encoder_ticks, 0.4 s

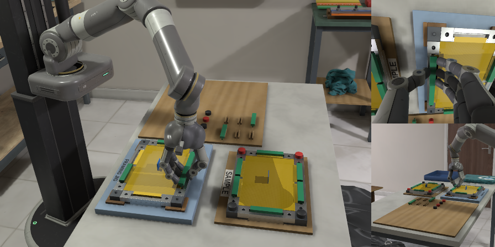R joints -8 60 -47 73 18 80 101, 679 -215 72, -7 -2 -100, -96 -27 8, 11, tips 0 -18 176, 30 16 178, 0 16 178, -30 16 178. Torso joints 735. Camera 1164 -1023 782, -43 75 -50, 88 48 -5
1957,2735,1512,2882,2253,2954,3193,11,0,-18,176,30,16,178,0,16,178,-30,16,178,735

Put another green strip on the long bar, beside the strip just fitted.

1958,2739,1514,2883,2259,2947,3195,0,0,-8,171,30,9,175,0,10,176,-30,10,176,735
